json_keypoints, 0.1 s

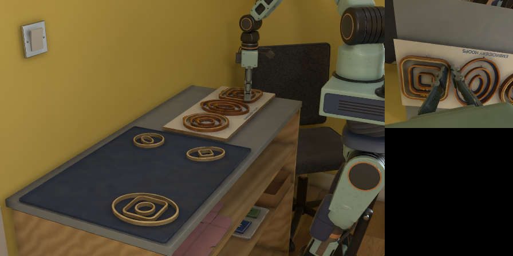R 479 -297 48, 0 2 -100, -38 92 2, 14. Base. Camera -189 1521 693, 41 -83 -38, -89 -45 0
{"arm": {"points": [479.0, -298.7, 167.6, 485.2, -312.4, 47.3, 472.2, -281.2, 47.9]}, "base": [0.0, 0.0, 0.000]}

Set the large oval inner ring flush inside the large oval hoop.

{"arm": {"points": [479.1, -298.7, 171.1, 485.2, -312.4, 50.9, 472.2, -281.2, 51.4]}}
